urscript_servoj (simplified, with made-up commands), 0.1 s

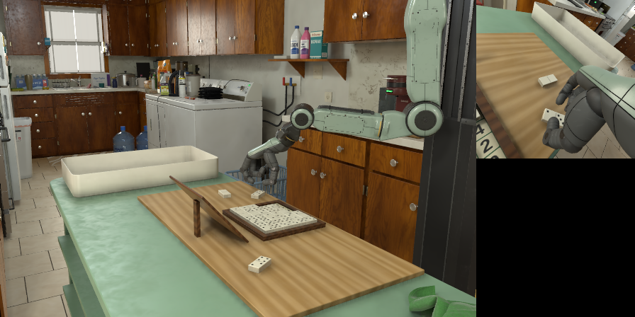R joints 24 -12 108 -7 -59 28, 477 -167 54, 11 13 -99, 69 -73 -2, 16, tips 22 31 129, 23 81 131, 8 52 89, -13 48 79. Torso joints 823. Camera 816 1125 446, -20 -95 -22, -98 21 0
servoj([0.4154, -0.2031, 1.8767, -0.1202, -1.0334, 0.4852])
rq_move(219)
set_thumb([0.022, 0.031, 0.129])
set_index([0.023, 0.081, 0.131])
set_middle([0.008, 0.052, 0.089])
set_ring([-0.013, 0.048, 0.079])
set_torso([0.823])

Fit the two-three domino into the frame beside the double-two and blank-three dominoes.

servoj([0.5231, -0.1985, 1.8628, -0.0016, -1.0112, 0.2620])
set_thumb([0.022, 0.032, 0.129])
set_middle([0.008, 0.052, 0.088])
